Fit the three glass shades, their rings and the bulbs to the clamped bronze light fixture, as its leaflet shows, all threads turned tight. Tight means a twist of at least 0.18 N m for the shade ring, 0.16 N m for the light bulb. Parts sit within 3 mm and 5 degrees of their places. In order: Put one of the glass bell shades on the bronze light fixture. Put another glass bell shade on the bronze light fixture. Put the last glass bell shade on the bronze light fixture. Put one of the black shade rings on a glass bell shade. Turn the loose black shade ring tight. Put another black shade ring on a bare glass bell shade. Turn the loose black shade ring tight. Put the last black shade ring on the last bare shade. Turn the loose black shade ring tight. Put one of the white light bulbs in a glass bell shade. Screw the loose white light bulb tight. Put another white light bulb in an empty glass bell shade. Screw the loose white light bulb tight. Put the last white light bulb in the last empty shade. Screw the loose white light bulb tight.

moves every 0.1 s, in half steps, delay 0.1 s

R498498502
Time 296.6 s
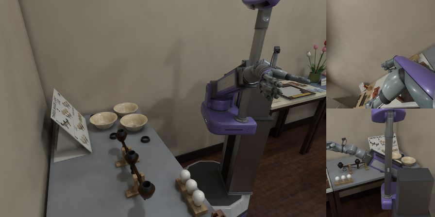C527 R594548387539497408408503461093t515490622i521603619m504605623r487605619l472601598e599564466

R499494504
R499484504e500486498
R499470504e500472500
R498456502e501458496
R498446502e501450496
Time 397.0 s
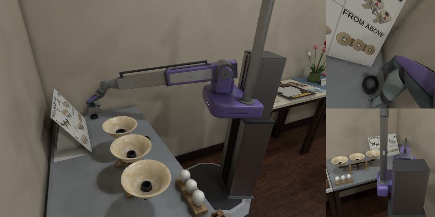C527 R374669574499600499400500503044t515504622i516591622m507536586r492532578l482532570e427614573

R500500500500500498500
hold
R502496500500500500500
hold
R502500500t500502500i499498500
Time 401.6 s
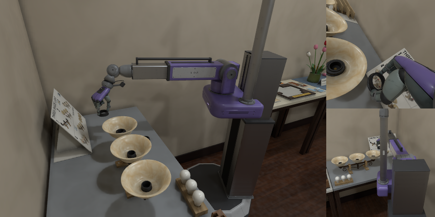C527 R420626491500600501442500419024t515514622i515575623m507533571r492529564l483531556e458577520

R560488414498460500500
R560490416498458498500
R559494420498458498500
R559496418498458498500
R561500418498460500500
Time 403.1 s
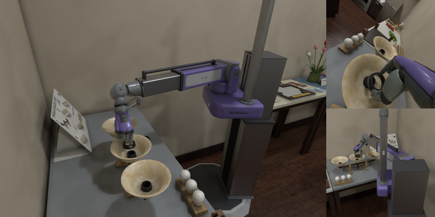C527 R465634430500600501534501406024t515514622i515575623m507533571r492529564l483531556e473583468

R502516500t502522495m500500499
R502514502
hold
R502500502
hold
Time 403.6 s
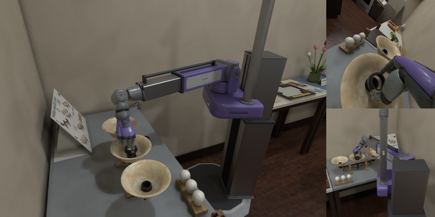C527 R466638429500600500536500407024t515514622i515575623m507533570r492529564l483531556e473587467

hold
R502500502
R500504500
R500508500
R500508500
R502510502
R502510502
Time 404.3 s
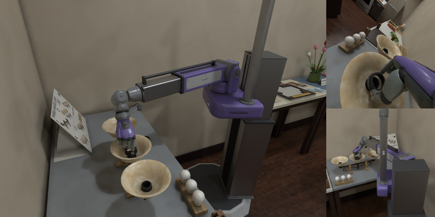C527 R465640428500600500536500407024t515514622i515575623m507533570r492529564l483531556e473588467

R502510502
R502510502
R502510502
R500508502
R500506500
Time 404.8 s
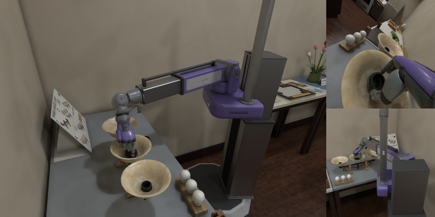C527 R465643428500600500536500407024t515514622i515575623m507533570r492529564l483531556e473591467

R500504502
R500502502
hold
hold
R500502502500518500500
R500502502500536500500
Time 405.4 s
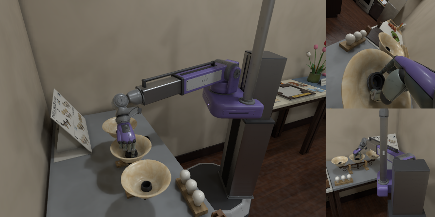C527 R465644428500600500536500407024t516515622i515576623m507533570r492529564l483531556e473592467

R500502502500560500500
R498502502500576500500
R499502504500594502500
R499502504500604502500
R499500506500608502500
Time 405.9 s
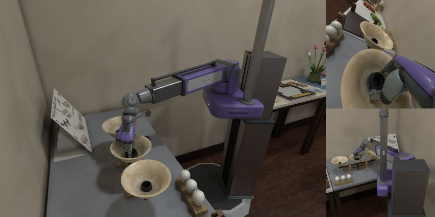C527 R465644428501600501483501401024t516515622i515576623m507533570r492529564l483531556e486592471

R499500506500612502500
R501500504500610502500
R501500504502610502500
R501500504502610502500
R501500506502610502500
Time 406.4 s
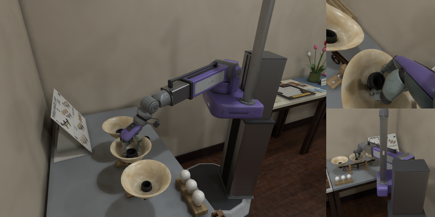C527 R465644429501600500411501455024t516515622i515576623m507533570r492529564l483531556e506591462

R501500506502610502500
R503500505502612500500
R503500505502610500500t499521496i502476496
R503500505502610500500
R503498505502602498500
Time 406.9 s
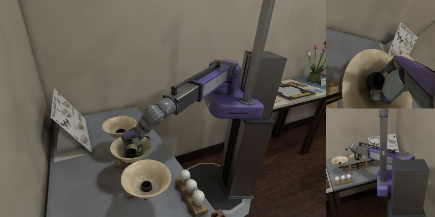C527 R465644430500600499411501546024t517515622i515576623m507533570r492529564l483531556e507592440

R504498503502588498500
R504498503502556498500
hold
hold
hold
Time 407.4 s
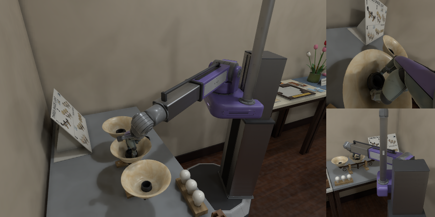C527 R465644430500600500453500588024t516514622i515575623m507533570r492529564l483531556e498592427

R502498502500500500500
hold
hold
hold
R502498502
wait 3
R504498503500498500500t499516497i502484498r500500499
R504498503500494500500t500505500i501495500r500500499
R504498503500486500500t500499500i500501500r499500500
R502498502500474500500r499500500
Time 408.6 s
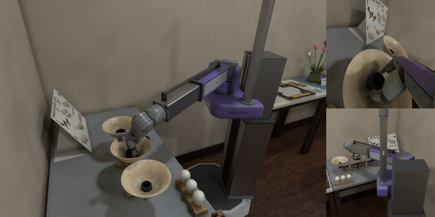C527 R465644430500600500451500587026t516514622i515576623m507533570r492529564l483531556e498592427

R502500502500446500500t499499500r500500499
R500498502500420500500i500501500r500500499
R500498502500398500500t499497500i500503500
R498498502498388502500t499493499i501508499m500501506r500500503l500500502
R498498500498384502500t499493499i501509499m500502509r500501507l500500508
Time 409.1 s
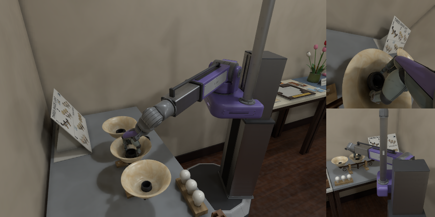C527 R465645430501600501410501544030t516511622i515580623m507533570r492529564l483531556e506592438

R500496500498384502500t499497500i500505500m500502509r500501505l500500506
R500496500498384502500t500502500i500501500m499503508r499502509l500501509
R500498500498384502500t500504500m499502507l500501505
R500498500496382501500t500504500i500499500m500501506r499502506l500501504
R500496500496384499500m500501502l500501502
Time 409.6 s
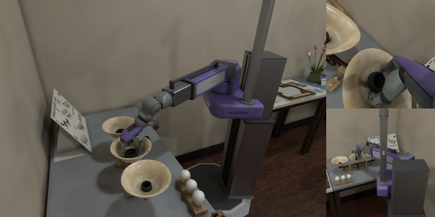C527 R465645429500600502414501448038t515508622i516586623m506536583r491530575l482532566e506592461

R500496502496384499500m500500502l500501502
R500496502496384499500m500500502r500500501l500501504
R500496500496382499500l500500503
R500496500496384497500
R500496500498394498500
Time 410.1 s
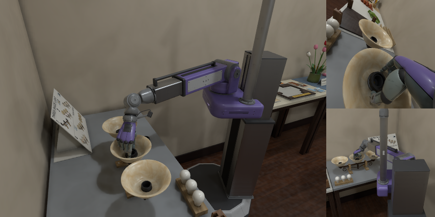C527 R465645429499600501498501400035t515510622i515585623m506536587r491531578l482532570e486592471

R502496502498410498500
R502496502498444498500
hold
R499498504500496498500
R502498502
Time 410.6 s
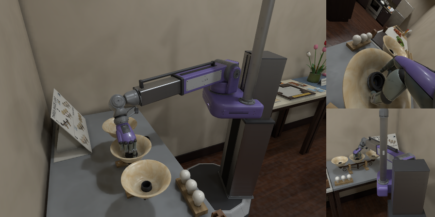C527 R465644429500600500548500412035t515510622i515585623m506536587r491531579l482532570e470592465

hold
R502498500500502500500t500502500i500493500
R502498502500504500500t500506500i500491500
R502498502500504500500t500509500
R502496502500506500500t500509500i500494500
R500496502500510500500t500499499
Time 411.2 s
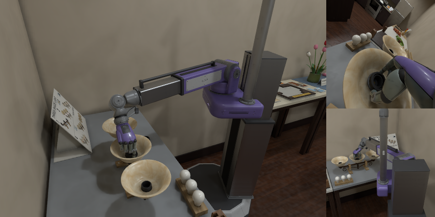C527 R465645429500600500546500411029t515514622i515579623m506536587r491531579l482532570e470592466

R500498502500520500500t501506499i501488500m500499497r500499496l501500498
R502498502500540500500t502513497i502481498m500498496l501499496
R502498502500566502500t501516497i501480497m500498496r500499496l502499496
R502498502500590502500t501517497i501479497m500498496r500499496l502499496
R501498504500606502500m500498496r500499496l501500496
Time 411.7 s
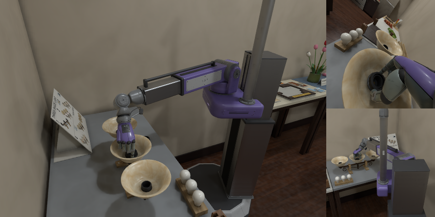C527 R465645429500600500521500402026t515515622i516577623m507534583r491531575l483531567e477592469

R501498504500614502500m500499496r500499496l501499496
R501498504500616502500m500499496r500499496l501499496
R502500502500616502500m500499496r500499496l501500496
R502500502500616502500m500499496r500499496
R502498502502614502500m500499496r500499496
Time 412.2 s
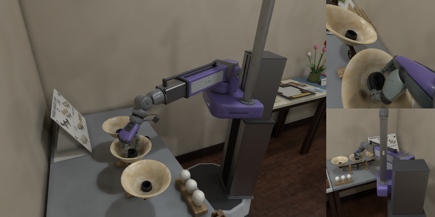C527 R465645429501600500432501427025t515515622i515577623m507532577r492529570l484530560e500592468

R502498502502616502500m500500496r500500496l500500498
R502500502502616502500
R502500502502616502500m500500497r500500496
R502498502504616501500
R502498502502616500500
